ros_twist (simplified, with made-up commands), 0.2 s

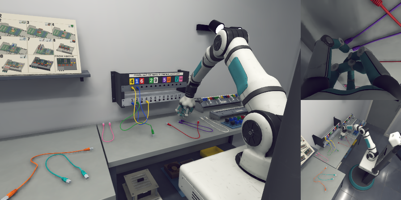R 687 -188 908, 19 9 -98, -44 90 0, 22, tips 0 -19 133, -14 4 115, 11 16 133, -11 15 133, 21 7 90. Base. Camera -142 447 1308, 87 -40 -27, -41 -91 2

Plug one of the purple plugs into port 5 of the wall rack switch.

twist: {linear: {x: 0.030, y: -0.043, z: -0.076}, angular: {x: 0.00, y: 0.00, z: 0.00}}
gripper: {position: 0.022}
thumb: {thumb_x: 0.000, thumb_y: 0.000, thumb_z: 0.000}
index: {index_x: 0.000, index_y: 0.000, index_z: 0.000}
middle: {middle_x: 0.000, middle_y: 0.000, middle_z: 0.000}
ring: {ring_x: 0.000, ring_y: 0.000, ring_z: 0.000}
little: {little_x: 0.000, little_y: 0.000, little_z: 0.000}
cmd_vel: {linear: {x: 0.000, y: 0.000}, angular: {z: 0.00}}
